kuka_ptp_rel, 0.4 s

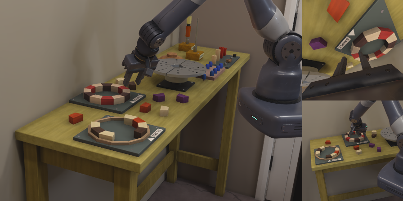R joints 7 42 93 -47 39 99, 533 -162 72, 18 -49 -86, 94 34 0, 40. Torso joints 541. Base. Camera 807 1270 552, -22 -91 -35, -97 22 5

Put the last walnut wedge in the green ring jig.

PTP_REL {A1 10.04, A2 3.54, A3 -5.47, A4 3.44, A5 2.28, A6 -1.29}
